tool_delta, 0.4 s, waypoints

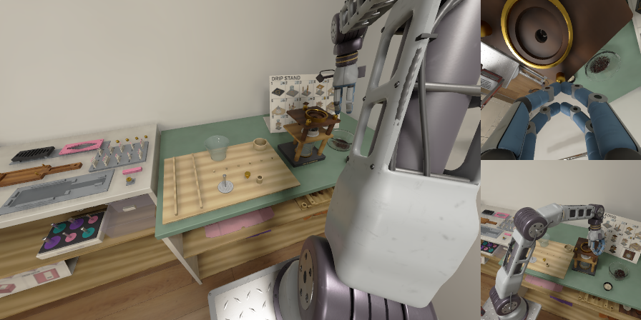R 383 265 565, 28 95 -17, 53 0 85, 0, tips 18 -5 147, 18 6 147, -18 5 146, -18 -7 146. Head -18 43. Camera 1313, 0 68 74, 100 0 0

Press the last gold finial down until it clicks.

R502500507500500500523t500486500i500513499m500514500r500488500 E499500
